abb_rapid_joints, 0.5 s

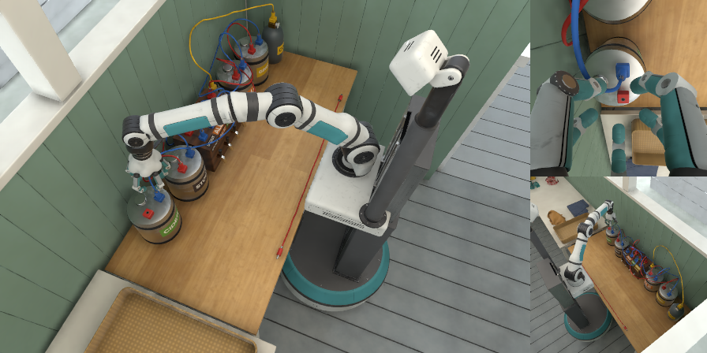R joints -31 43 57 0 74 -91, 658 367 325, 9 6 -99, -53 85 0, 57, tips 0 -36 146, 35 -12 146, 21 29 147, -21 30 147, -34 -11 147. Torso joints 667. Base. Camera 66 807 1395, 20 -48 -86, -93 -38 0
MoveAbsJ [-31.4,42.7,57.2,0.3,74.0,-91.0], vmax, fine, tool0;
g_MoveTo 56.6;
Set_thumb [0.0,-36.5,146.3];
Set_index [34.6,-11.7,146.5];
Set_middle [21.1,29.1,146.6];
Set_ring [-21.3,29.5,146.7];
Set_little [-34.2,-11.4,146.9];
Set_torso [666.9];
Set_base [0.0,0.0,0.0];

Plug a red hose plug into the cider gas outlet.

MoveAbsJ [-31.4,42.7,55.9,0.3,75.4,-91.0], vmax, fine, tool0;
g_MoveTo 55.0;
Set_thumb [0.0,-36.3,145.8];
Set_index [66.6,-21.7,150.5];
Set_middle [20.1,28.1,146.6];
Set_ring [-20.3,27.6,146.7];
Set_little [-67.1,-21.4,150.9];
Set_base [-0.1,0.0,0.0];
